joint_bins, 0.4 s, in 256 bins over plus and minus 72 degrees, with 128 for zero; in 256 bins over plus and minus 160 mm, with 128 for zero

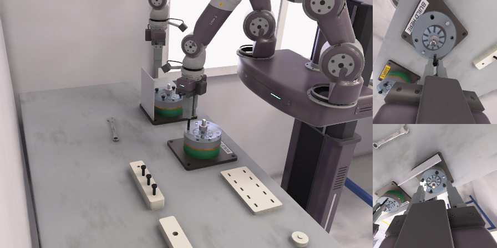R joints 33 15 22 110 0 33 -14, 348 -379 1053, 0 0 -100, -33 -94 0, 56. L joints -44 28 31 90 0 30 164, 348 -90 981, 1 -1 -100, 87 50 0, 12. Torso joints 802. Base. Camera 829 889 1527, -38 -79 -47, -91 41 6

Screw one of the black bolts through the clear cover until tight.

128 128 128 128 128 128 128 152 128 130 129 127 128 126 128 1 128 128 128 128
